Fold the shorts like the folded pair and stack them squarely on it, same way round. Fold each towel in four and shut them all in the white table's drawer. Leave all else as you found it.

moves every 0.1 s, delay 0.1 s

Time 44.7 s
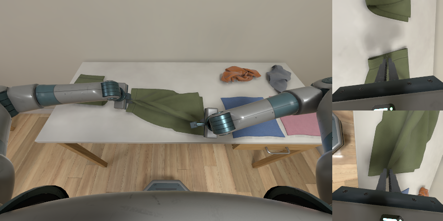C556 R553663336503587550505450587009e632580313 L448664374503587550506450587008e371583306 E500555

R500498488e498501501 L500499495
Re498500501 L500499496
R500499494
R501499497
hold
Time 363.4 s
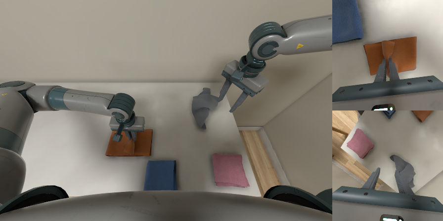C556 R567616331500600500444500583055e642524300 L465661311490599500401490500010e390591318 E500555

L511511498500500503500
L503503499
hold
hold
hold
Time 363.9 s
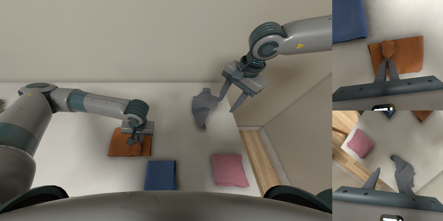C556 R567616331500600500444500583055e642524300 L469666310486599500401486501010e394594320 E500555

hold
hold
L498499499
hold
hold
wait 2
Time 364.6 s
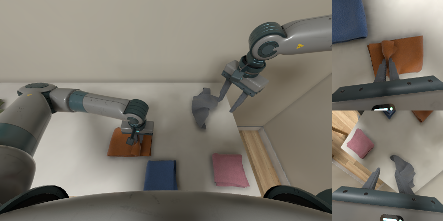C556 R567616331500600500444500583055e642524300 L469666310486599500401486501010e394594320 E500555

L499500499500500500540
L499500499500500500540
L499500499500500500540
L499499499500500500535
hold
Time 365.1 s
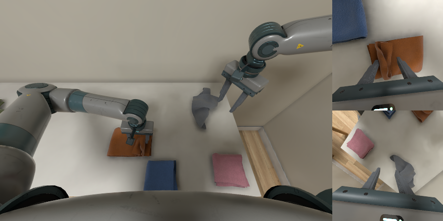C556 R566616331500600500444500583055e642524300 L469666310486599500401486501085e394594319 E500555

hold
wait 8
L501501496500500498500
L503501494500500495500
L505501491500500492500
L505500491501500491500
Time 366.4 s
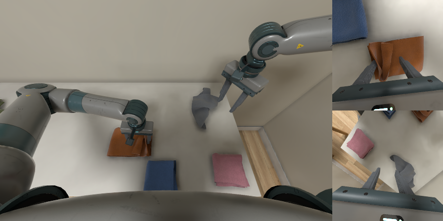C556 R566616331500600500444500583055e642524300 L469666309489599500401489501085e392594318 E500555

L507499491501500491500
L507499492500500491500
L509498493500500491500
L509497494500500491500
L509496495500500492500
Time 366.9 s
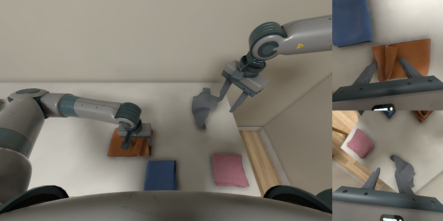C556 R567616331500600500444500583055e642524300 L472666307502600500400502501085e386596314 E500555

L510496496500500493500
L510495497500500495500
L510495498
L510494498
L510494498
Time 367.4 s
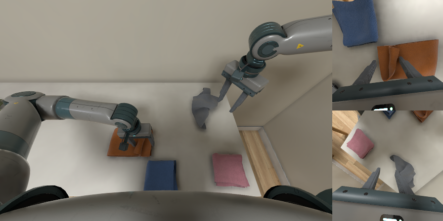C556 R567616331500600500444500583055e642524300 L476664306510600500400510501085e386597313 E500555

L510494499
L510495499e510497509
L510496499
L510498499
L511499499
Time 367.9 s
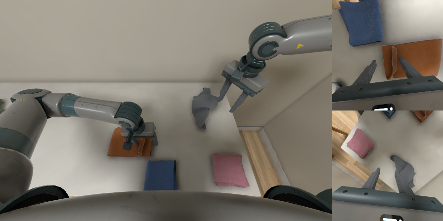C556 R567616331500600500444500583055e642524300 L481662305510600500400510501085e391596316 E500555

L511500500
L511500499
L511501499
L510501499
L510502500
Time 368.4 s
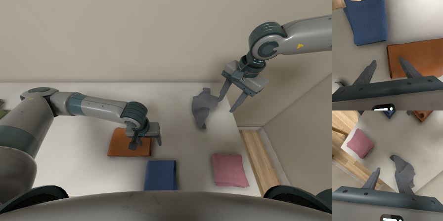C556 R566616331500600500444500583055e642524300 L485663305510600500400510501085e396598319 E500555

L510503500
L510503499
L510503499
L510502499
L510501499
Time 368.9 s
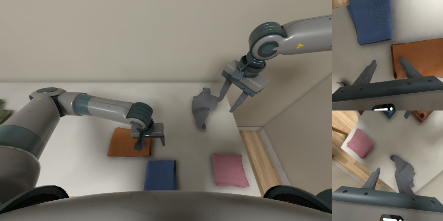C556 R566616331500600500444500583055e642524300 L490664306510600500400510501085e400600320 E500555

L510500499
L511499499
L511499499
hold
hold
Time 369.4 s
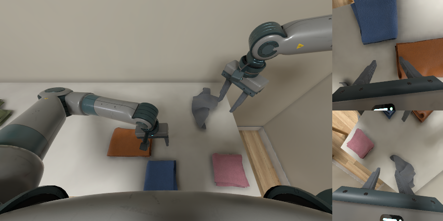C556 R566616331500600500444500583055e642524300 L494664306510600500400510501085e405601322 E500555

hold
L500500499
hold
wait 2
R498502499500501500485 L499488500501508499460
R496505499500502500500 L499477501501516499460
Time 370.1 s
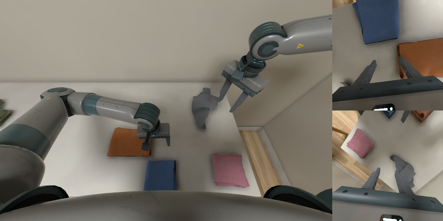C556 R566616331500600500444500583055e642524300 L495664306510600500400510501085e405601322 E500555

R495508499500504500500 L499469502502522499460
R495509500500504500500 L499468503502524500500
R495510500500505500500 L499470504502524500500e500468513
R495510500500505500500 L499473506502524500500e500467512
R495510499501505500500 L500476507502524500500e499471510
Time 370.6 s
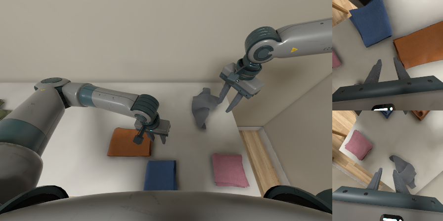C556 R565620331500600500448500586040e640526303 L495653307511599500405510531045e405589327 E500555

R495509500501504500500 L500479509502524500500
R495509499500504500500 L502480512502524500500
R495509500500504500500 L503481514502524500500
R495509500500505500500 L505482518503524500500
R495509500500505500500 L506482521503524499500
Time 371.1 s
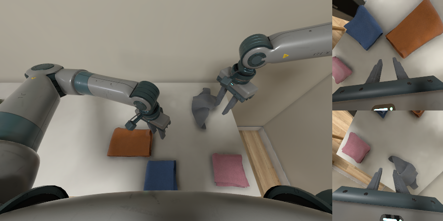C556 R563624331500600500454500589040e638528305 L495645312510599499422509561040e406579330 E500555

R495509499500505500500 L507483524503524499500
R495510499500504500500 L508483526502524499500
R496510499500504500500 L509485527503524498500
R496510499500504500500 L511485528503524496500
R496509499500505500500 L511487529503524494500
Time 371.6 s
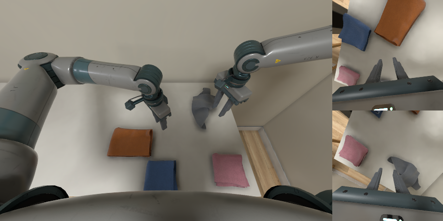C556 R562629332500600500460500592040e637530308 L499638322512599499447507585040e407572332 E500555

R496510499501505499500 L511487530503523492500
R496510499501505499500e493504508 L511489531504523491500
R496510499500504500500e493502507 L511491530504523491500
R496509499500504500500e495504506 L512493530505524491500
R497509499500504500500e495506506 L512494529505524491500
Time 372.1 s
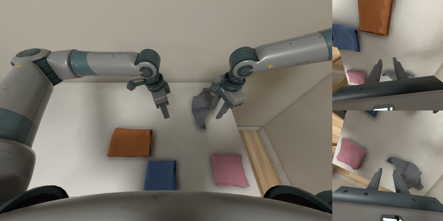C556 R560633332500600500466500594040e635531310 L504634335522598497479507597040e404570331 E500555

R498509499500504500500e497507505 L512496528506523490500
R497510498500505500500 L511497527507523490500
R497510498500505500500 L510500526507523490500
R497510498500505500500 L510501526508523491500
R497510499500504500500 L510504526508522491500
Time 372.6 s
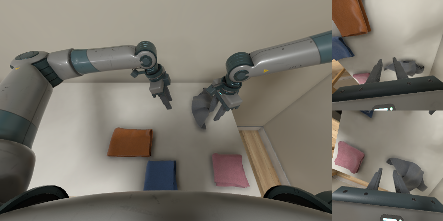C556 R559637331500600500472500596040e633534312 L509633347534594496513500599040e403573330 E500555

R497510499500504500500 L511505527508522491500
R497510499501504500500 L511506527509522490500
R497510499501505500500 L511508528509522490500
R498510499500505500500 L511510527510522490500
R498510499500505500500 L512510527510521490500e509514500
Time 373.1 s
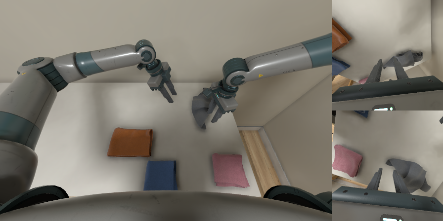C556 R558642331500600500478500598040e632537314 L513636358544590494542485589040e405579330 E500555

R498510499500504500500 L512511526511521490500
R497510499500504500500 L512511525511521490500
R497510498500504500500 L512513523512520490500
R497510499500505500500 L513513521512520490500
R498510499501505500500 L513513520512520489500
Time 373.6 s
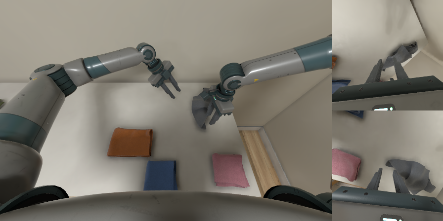C556 R558646331500600500485500599040e631540315 L518641369554584492563466570040e410585330 E500555

R498510499501505500500 L514513518513520489500
R498510498500504500500e495505505 L514514516513519489500
R498510498500504500500 L515515514514519489500
R498509499500504500500 L515516513514518490500
R498510498500505500500 L516517511514518489500
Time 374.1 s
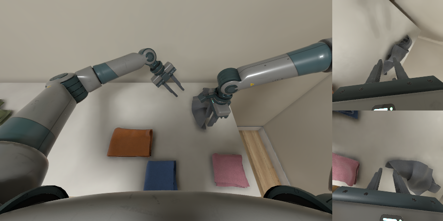C556 R557651331500600500491500600040e630543317 L524647377564576489572446542040e417594329 E500555

R498510499500505500500 L516519511515517489500
R499511498500505500500 L517520510515517489500
R499510499500504500500 L517522509515517489500
R499510499500504500500 L518522509515517489500
R498510499500504500500 L519524507516516489500
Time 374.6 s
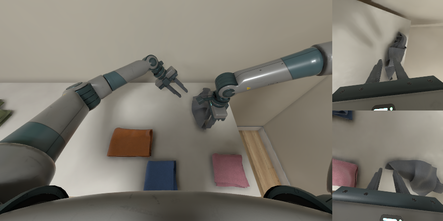C556 R557656331500600500498500600040e629547318 L531655381572568487570429512040e427603327 E500555

R498510498500504500500 L518523506516515489500
R498507498501503500500 L513516503512510492500
L506508501
hold
R499499499
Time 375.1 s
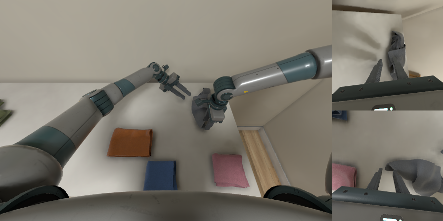C556 R556659331500600500502500600040e628549318 L537663384577562485561421489040e435608325 E500555

L499499499500500500500
hold
hold
hold
hold
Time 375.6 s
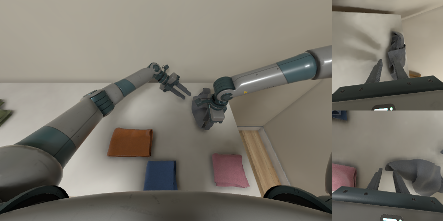C556 R556659331500600500502500600040e629549318 L537663384577562485561421488040e435608325 E500555

hold
R498499499 L498498498
R497499500
hold
hold
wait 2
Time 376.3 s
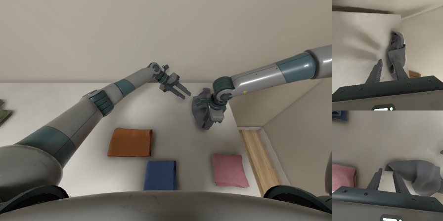C556 R556659331500600500502500600040e628549319 L537663384577562485561421488040e435608325 E500555

R500502497500502500487 L503497492500500500495
R500505496500504500500 L506495485e494501499
R501507496500505500500 L510495480e493502498
R501508496500505500500e502513499 L511496481e496502498
R501508496500505500500e503516498 L512497484500500499500e502503499
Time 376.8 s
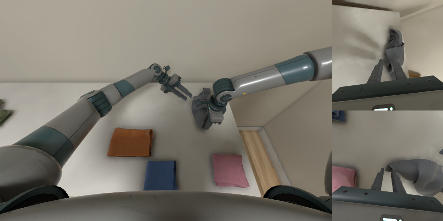C556 R556661330500600500507500600027e629551318 L540662379577562486561422488035e432609325 E500555

R501509496500505500500e504518498 L512499488
R501508496500505500500e503516497 L514503491
R501508496500505500500 L513507494
L510506496
R499502498
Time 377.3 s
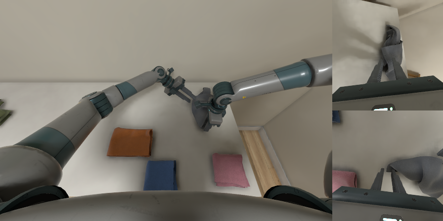C556 R557664329500600500513500599027e630556317 L545663376578561485560421489035e434610324 E500555

hold
L499499499
hold
hold
R499501499 L502499498
R499502499 L505499497
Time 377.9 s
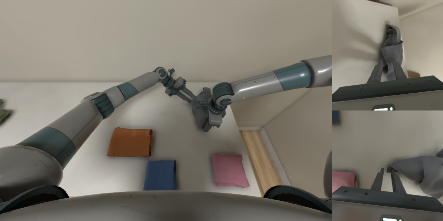C556 R557664329500600500514500599027e630556317 L546663376578561485560421489035e435610324 E500555

R499503499 L507500497
R499503499 L508501497
R499504499 L507503498
R499504499 L507504497
R499504500 L506503499
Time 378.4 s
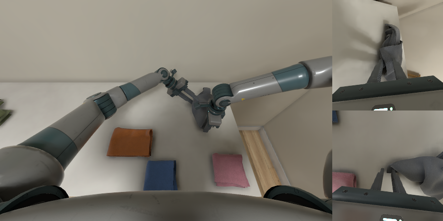C556 R557666329500600500514500599027e630558317 L549664375578561485560421489035e438611324 E500555

R499503500 L505501500
R499503500 L503499504
R499503499 L502497506
R499504499 L502496508
R499504499 L503496508
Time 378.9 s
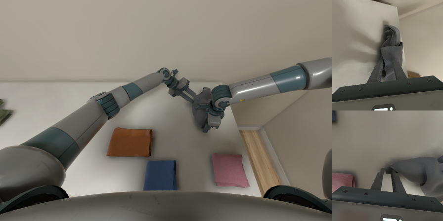C556 R557668329500600500514500599027e630559318 L551664377578561485560421489035e441610324 E500555

R499504499 L503496508
R499503499 L502497507
R499503499 L503497507
R499503499500499500500 L503496506
hold
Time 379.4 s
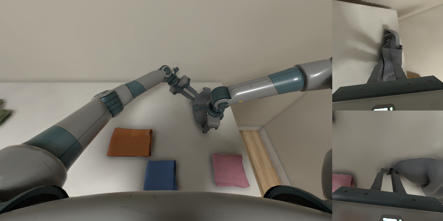C556 R556670329500600500514500599027e629560318 L552664380578561485560421489035e446609325 E500555

L500497502
hold
hold
hold
R500500502500500499473
R500500504
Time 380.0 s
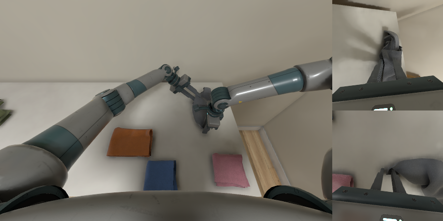C556 R556670329500600500513500599025e629561318 L553663381578561485560421489035e446608326 E500555

R500499505
R499500504
hold
hold
hold
